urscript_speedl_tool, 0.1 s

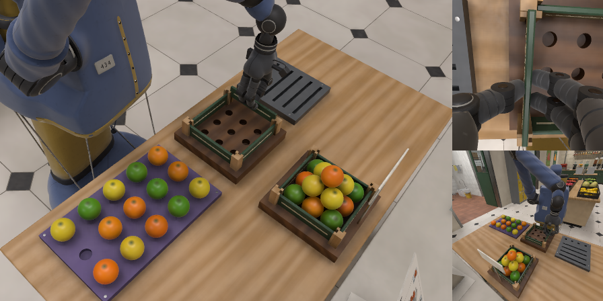R 152 856 904, -4 100 -6, -66 -7 -75, 3, tips 0 -13 176, 15 12 178, -15 12 177. Base. Camera 945, 6 77 63, 100 -8 0

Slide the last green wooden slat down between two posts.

speedl(in_tool([-0.001, 0.000, 0.074, 0.00, 0.00, 0.00]), a=5)
rq_move(255)
set_thumb([0.000, 0.000, 0.000])
set_index([0.000, 0.000, 0.000])
set_middle([0.000, 0.000, 0.000])
set_base([0.000, 0.000, 0.00])
